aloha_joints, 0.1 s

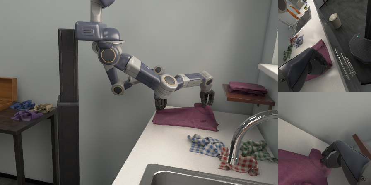R joints 17 65 -62 45 78 -52 -37, 686 -65 1001, 8 10 -99, 64 76 13, 0, tips 17 38 125, 22 53 126, 8 51 126, -13 47 122, -27 49 110. L joints 11 29 -33 88 47 -101 -75, 425 36 955, 11 9 -99, 30 95 12, 0, tips 15 -44 124, 19 -56 125, 5 -50 127, -12 -47 122, -27 -49 109. Torso joints 696. Base. Camera -73 -1368 1442, 25 93 -25, 97 -24 5
[0.185, 0.502, -0.583, 1.542, 0.812, -1.766, -1.305, 0.00, 0.015, -0.044, 0.124, 0.019, -0.056, 0.125, 0.005, -0.050, 0.127, -0.012, -0.047, 0.122, -0.027, -0.049, 0.109, 0.300, 1.134, -1.081, 0.789, 1.361, -0.907, -0.644, 0.00, 0.017, 0.038, 0.125, 0.022, 0.053, 0.126, 0.008, 0.051, 0.126, -0.013, 0.047, 0.122, -0.027, 0.049, 0.110, 0.696, 0.000, 0.000, 0.000]

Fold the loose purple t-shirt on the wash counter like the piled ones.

[0.136, 0.544, -0.614, 1.538, 0.781, -1.798, -1.249, 0.00, 0.021, -0.081, 0.102, 0.020, -0.038, 0.116, 0.005, -0.036, 0.119, -0.012, -0.047, 0.122, -0.027, -0.049, 0.109, 0.413, 1.088, -1.065, 0.881, 1.449, -0.921, -0.778, 0.00, 0.021, 0.080, 0.100, 0.019, 0.029, 0.114, 0.005, 0.038, 0.119, -0.013, 0.047, 0.122, -0.027, 0.049, 0.110, 0.696, 0.000, 0.000, 0.000]
